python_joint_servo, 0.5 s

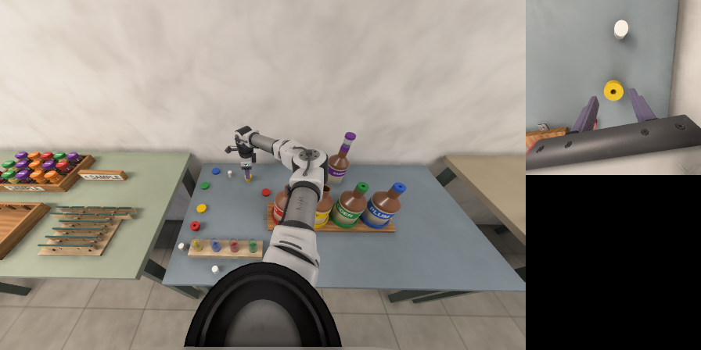R joints 26 87 -105 67 -87 75 -51, 861 78 807, 0 0 -100, 100 5 0, 54. Torso joints 673. Base. Head 0 48. Camera 249 0 1463, 67 0 -74, 0 -100 0
arm.servo_j([0.453, 1.517, -1.840, 1.178, -1.516, 1.301, -0.895])
arm.gripper.move(0.054)
torso.move(0.673)
base.move(0.000, 0.000, 0.000)
head.move(0.001, 0.837)

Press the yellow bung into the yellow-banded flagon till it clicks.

arm.servo_j([0.440, 1.485, -1.856, 1.150, -1.533, 1.273, -0.903])
head.move(0.000, 0.835)
